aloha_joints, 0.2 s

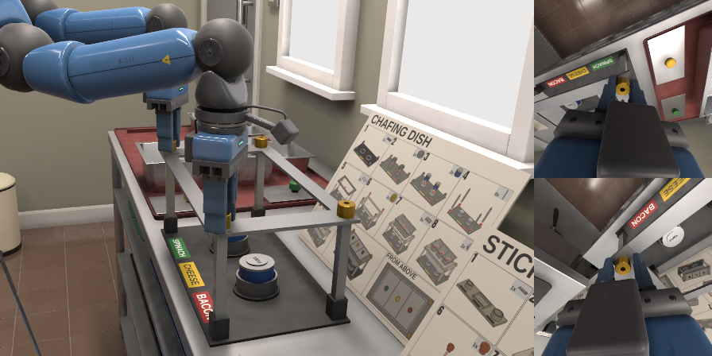R joints 41 34 69 0 -103 171, 492 -580 192, 0 0 -100, 53 85 0, 36. L joints -45 42 56 0 -97 -167, 495 -201 195, 0 0 -100, 53 85 0, 26. Torso joints 815. Base. Camera 296 -1256 490, 34 88 -32, 94 -35 4
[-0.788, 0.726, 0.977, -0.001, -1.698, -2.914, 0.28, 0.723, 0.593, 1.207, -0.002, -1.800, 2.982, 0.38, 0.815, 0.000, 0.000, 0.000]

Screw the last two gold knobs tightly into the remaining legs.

[-0.788, 0.724, 0.976, -0.002, -1.695, -2.914, 0.44, 0.723, 0.590, 1.210, 0.000, -1.798, 2.983, 0.44, 0.815, 0.000, 0.000, 0.000]
